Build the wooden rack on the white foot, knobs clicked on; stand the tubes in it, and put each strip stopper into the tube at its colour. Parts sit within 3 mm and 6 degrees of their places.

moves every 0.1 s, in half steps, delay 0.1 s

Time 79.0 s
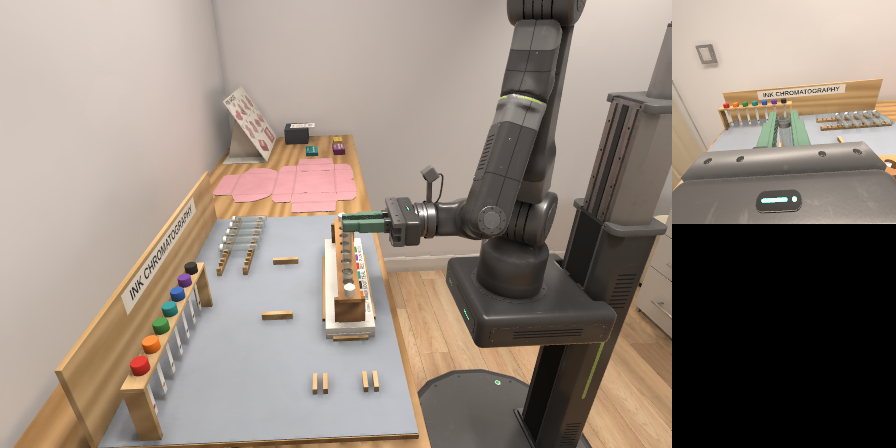C528 R500585410400500497497500600018e581495424

hold
hold
R498502502
hold
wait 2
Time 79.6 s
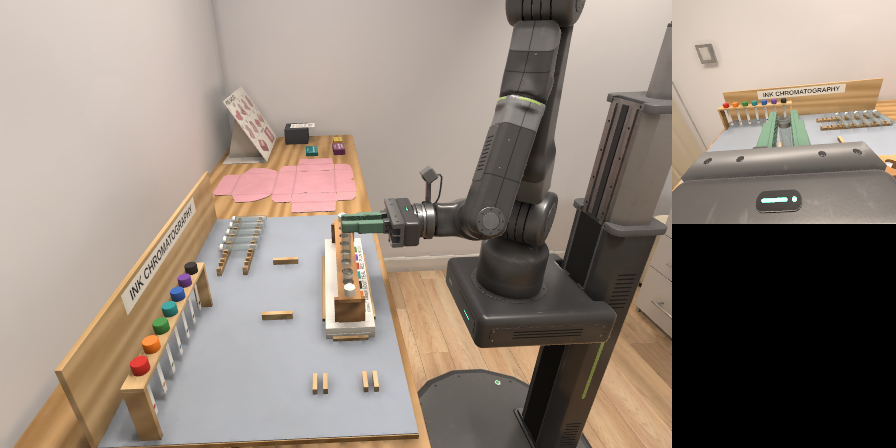C528 R499586410400500497497500600018e580495424

R500508500
R502516500498500502500
R500522500
R500530502500500500500
R500546502
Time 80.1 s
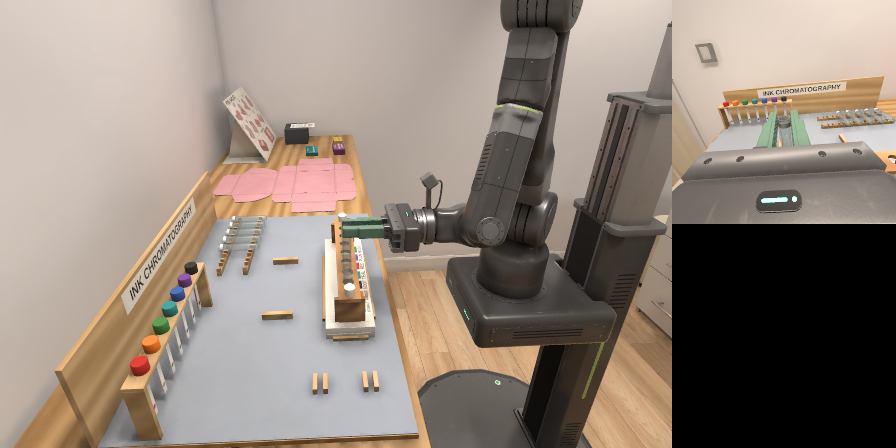C528 R499590410400499497497501600018e573498415

R500558502
R500556500
R500546502
R500536502
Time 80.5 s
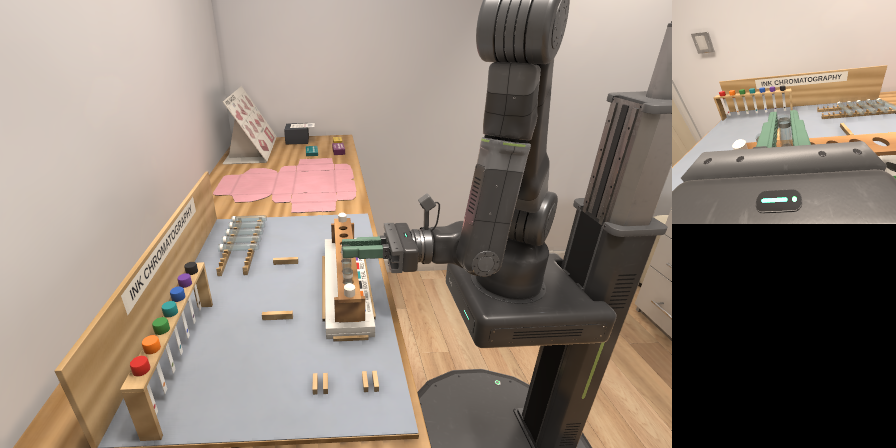C528 R499601410400500496496501600018e560510397

R500526502
R502512502
hold
R500502502
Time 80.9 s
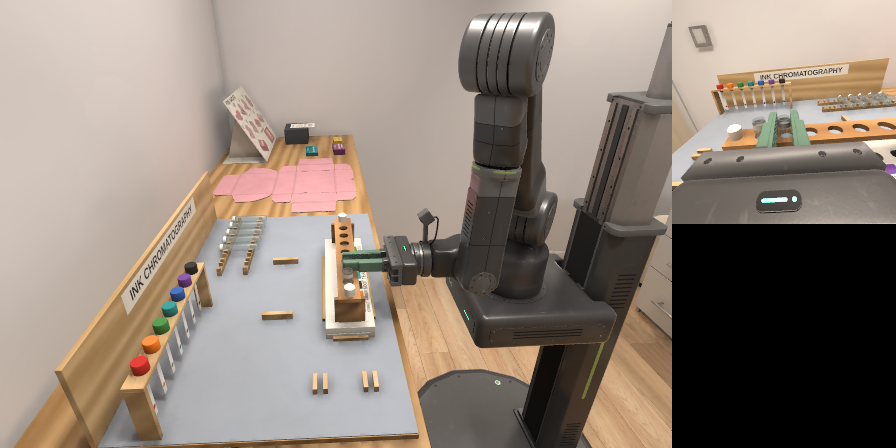C528 R499606410400499497497501600018e556515392

hold
R500502502500500498510
R500502502500500498506
hold
hold
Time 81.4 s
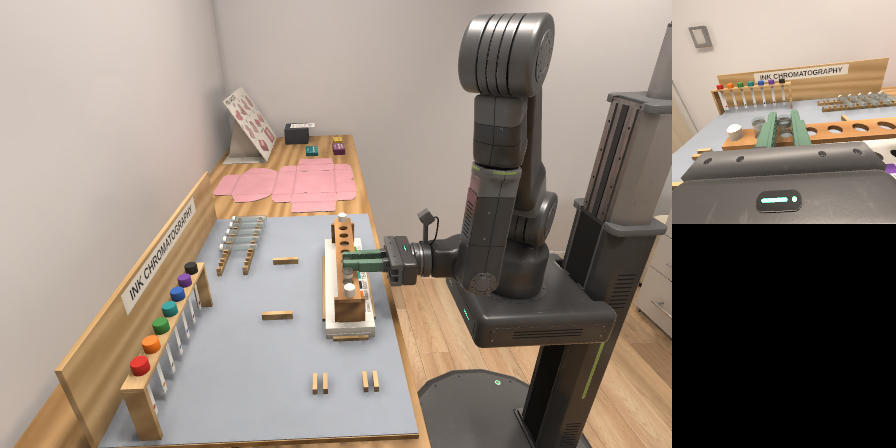C528 R499606410400500497497501600028e556515392

R500494502
R500476502
R498460504500500498505
R483454514501500492500
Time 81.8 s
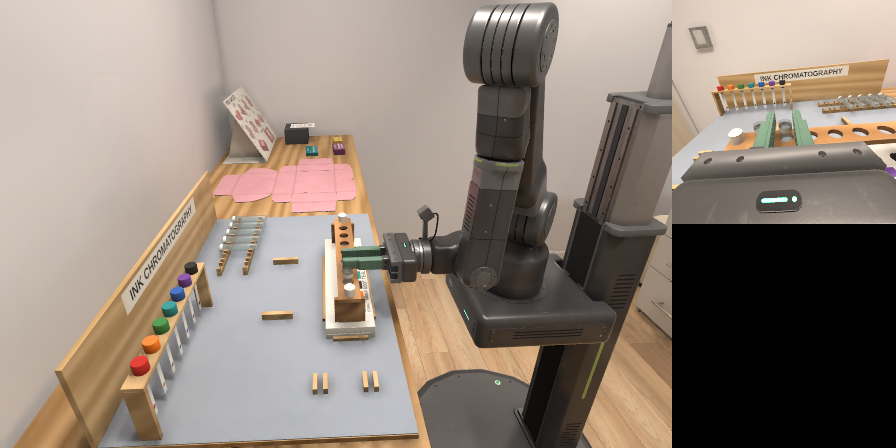C528 R499602410400500497497501600024e561508399

R465458526500500484500
R442474539501500476500
R427492547502498468500
R419502550500494464500
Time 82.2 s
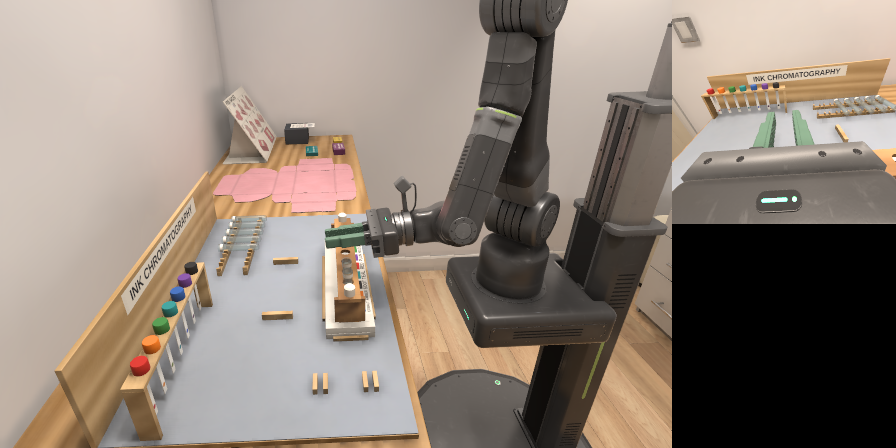C528 R487596418402518496496500600024e572496426

R421508549498492464500
R425512549498492464500
R429514546498492462500
R433514544498492462500
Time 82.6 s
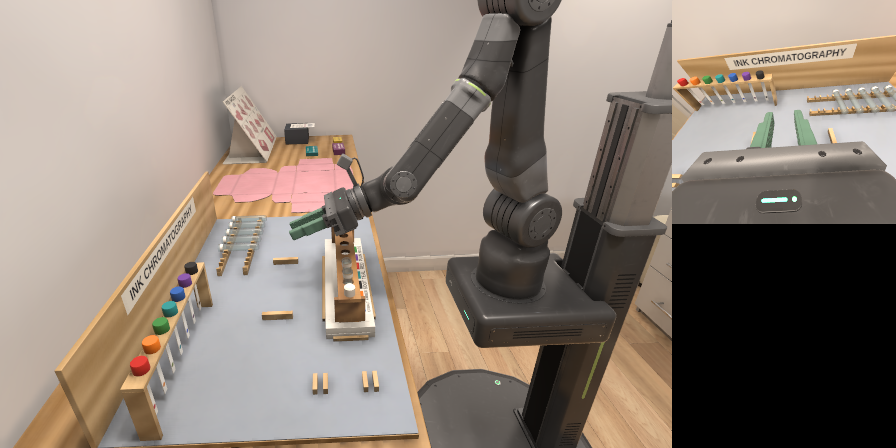C528 R470598428411544490490504599029e574494437

R436516542496494464500
R442518539496494464500
R444520539498494462500
R446520540498496462500
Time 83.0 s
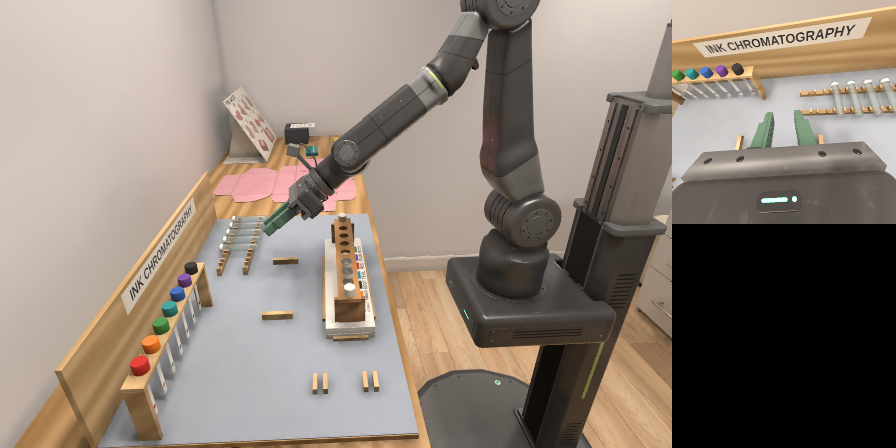C528 R456602437427566484487510599029e564496440

R450518538500498464500
R452518536500498464500
R452518536502500464500
R454518536504500463500
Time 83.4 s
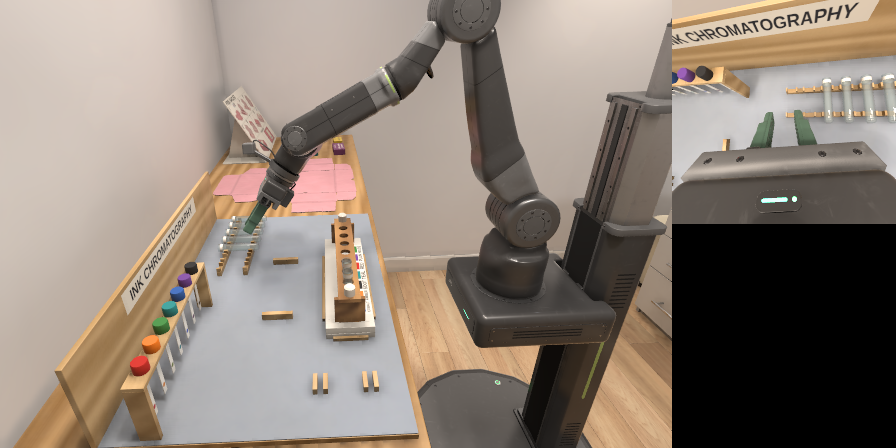C528 R444606446449584483489513599029e549502443

R456518535506500465500
R456518535508502465500
R456520537508504465500
R456520537510502467500
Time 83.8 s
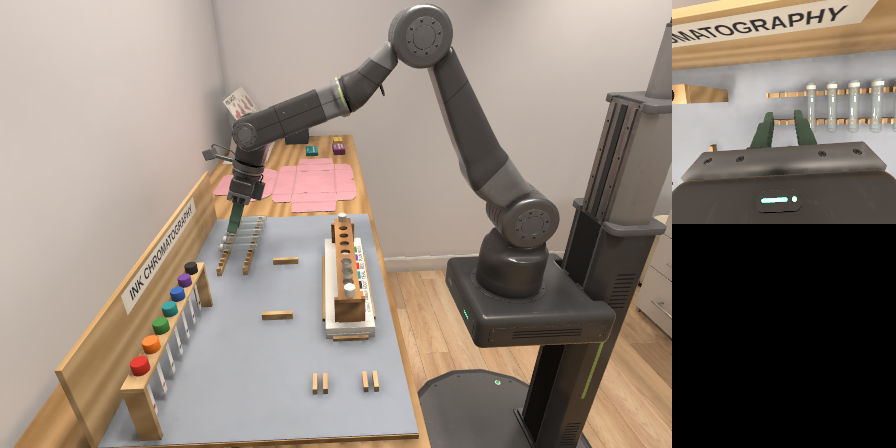C528 R434610454474596488494511599029e531514445

R456522537512502468500
R458530535515502470500
R463538530513502474500
R476540521508500485500
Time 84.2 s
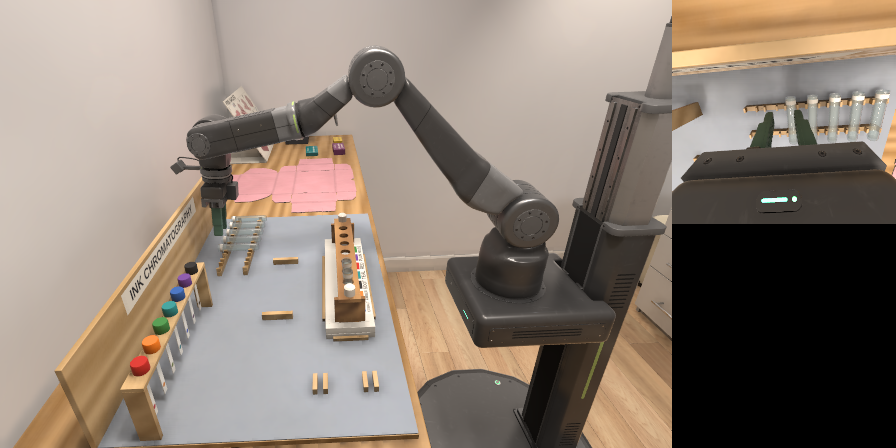C528 R424617462497600498497502600029e513531446

R489536509505500493500
R498520502
R502506500
hold
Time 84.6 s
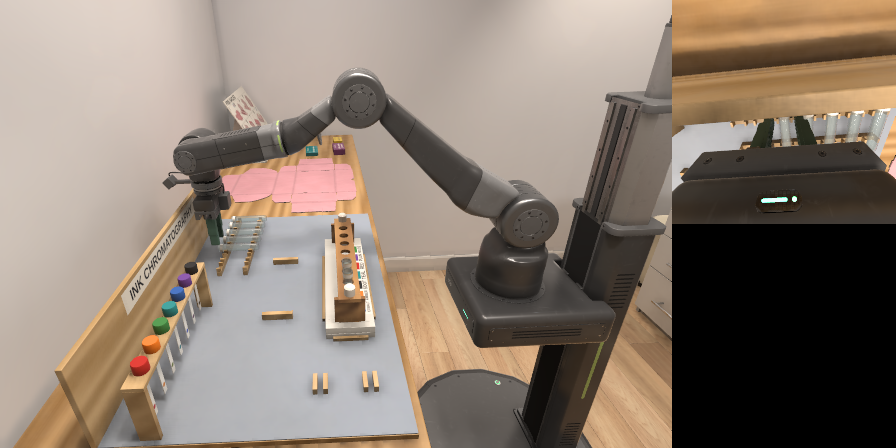C528 R423623463500600500497500600029e510536446

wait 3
R502498498
R504496498
hold
hold
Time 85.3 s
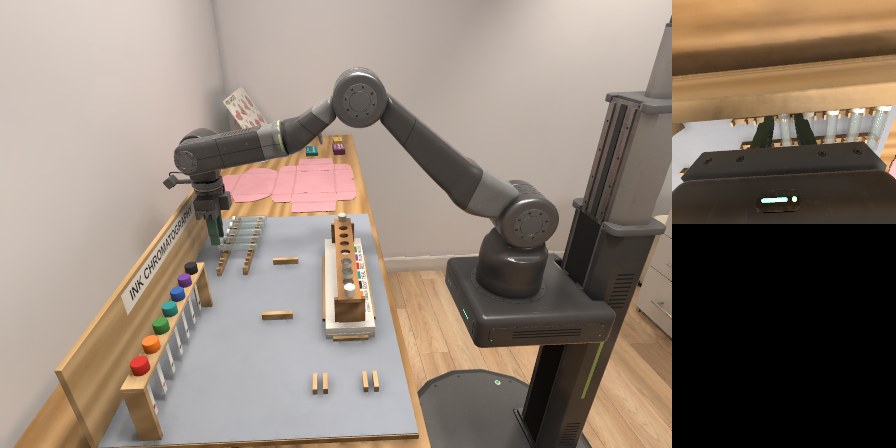C528 R423622463500600500497500600029e510535446

hold
R502516500
R502532498
R502534498
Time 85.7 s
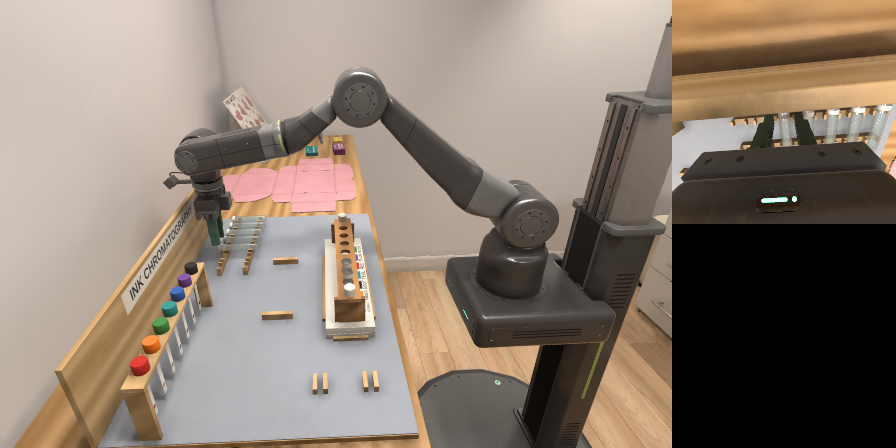C528 R423625463500600500497500600029e509537445

R504524498
R504512500
hold
hold
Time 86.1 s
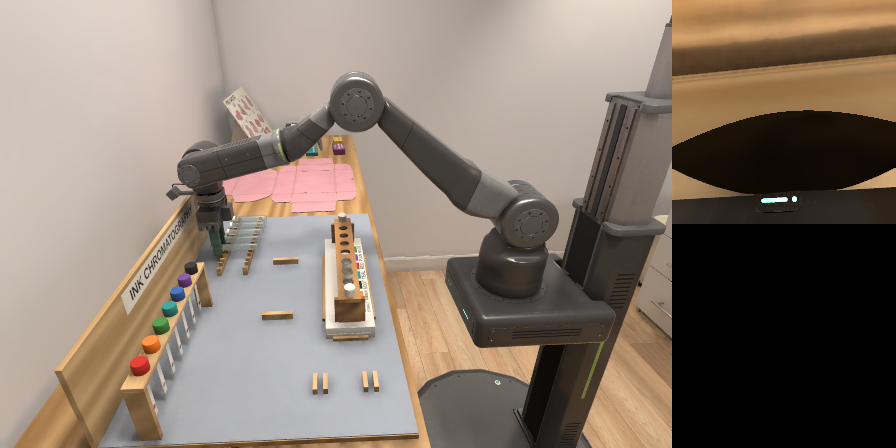C528 R423630463500600500497500600029e508538445

R502500500500500500471
hold
hold
hold
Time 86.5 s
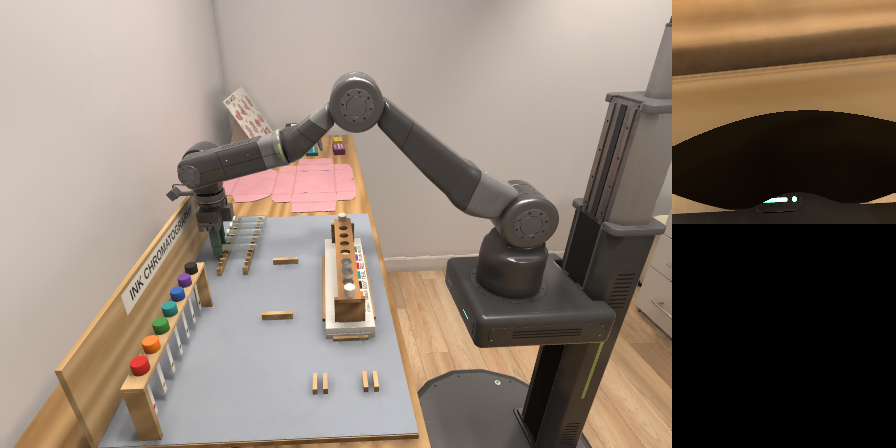C528 R423630463500600500497500600018e508538445

hold
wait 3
R502476498
R506454495498500502500
R519438488495500511500
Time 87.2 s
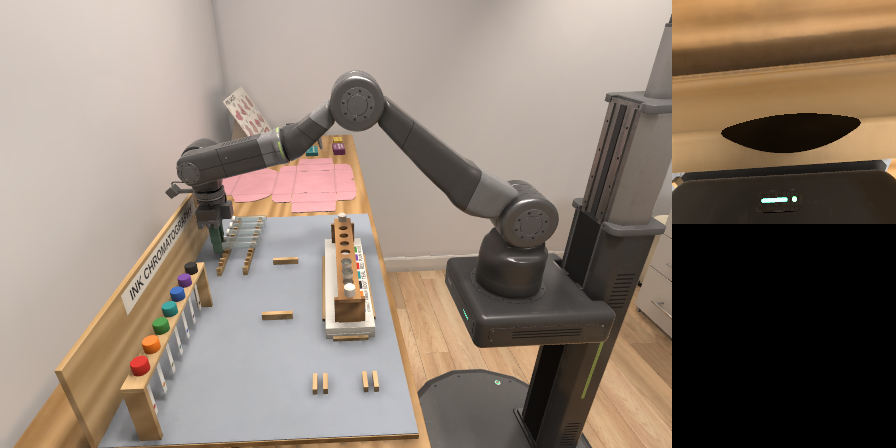C528 R423625462499600500497500600018e510535445

R534434480490498519500
R545440473487498526500
R551452468485498530500
R550460466488498534500
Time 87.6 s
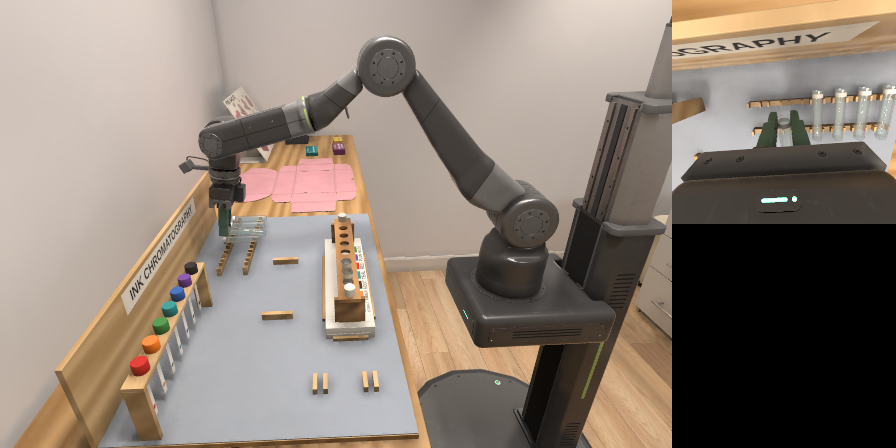C528 R432613456480598491495508600018e527517445

R551464468490498535500
R551464468492498535500
R551464468492498535500
R551466468494498535500
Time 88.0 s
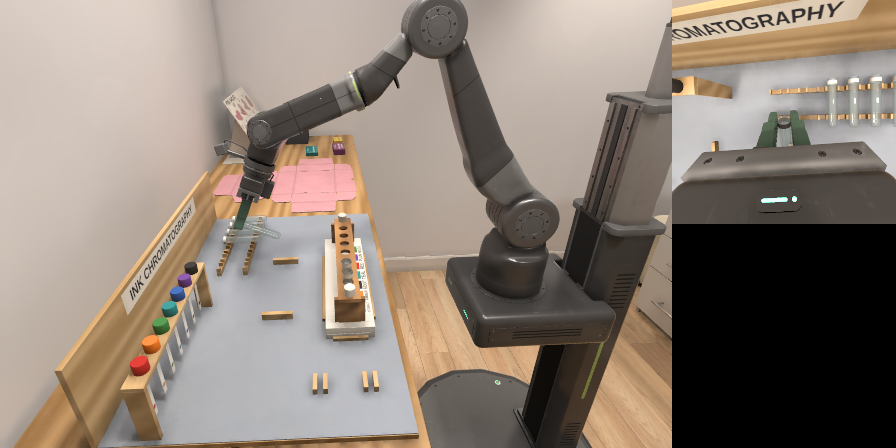C528 R443605449455588484490513599018e547504444

R551466470496498535500
R551466470500500536500
R553466470500502536500
R555466469500502536500
